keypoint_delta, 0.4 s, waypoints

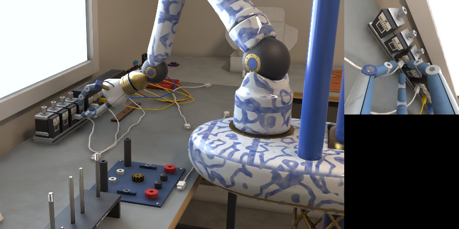R -248 451 1447, -82 53 22, -3 -42 91, 27, tips 0 -21 147, 20 12 147, -18 11 146. Base. Camera 527, 1 31 95, 100 -2 0

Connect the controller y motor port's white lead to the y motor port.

R535494498514493403471487399t500501500i499500500m500500500
